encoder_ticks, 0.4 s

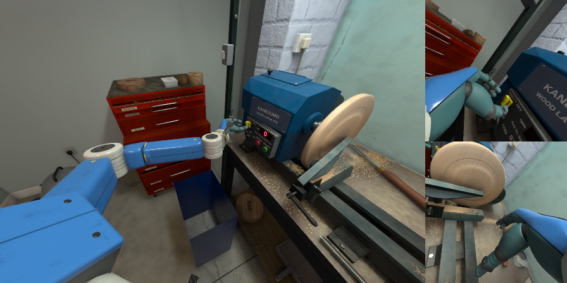R joints -43 102 67 113 97 -73 26, 454 -408 326, 0 0 -100, 100 0 0, 96, tips 15 -12 123, 21 106 124, 4 106 125. L joints 56 52 -59 109 -4 -55 165, 702 74 223, 67 -72 -19, -73 -68 0, 33, tips 15 -22 124, 21 -70 125, 4 -71 125. Torso joints 566. Base. Head 18 37. Camera 135 26 551, 76 25 -60, 31 -95 0
1561,3209,2813,3339,3153,1212,2348,96,15,-12,123,21,106,124,4,106,125,2681,2640,1382,3287,2000,1419,3925,33,15,-22,124,21,-70,125,4,-71,125,566,0,0,2048,2253,2470

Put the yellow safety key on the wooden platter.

1562,3209,2814,3338,3154,1210,2348,96,15,-12,123,21,106,124,4,106,125,2656,2566,1438,3218,1995,1442,3858,19,15,-29,124,21,-62,125,4,-62,125,565,0,0,2048,2251,2469
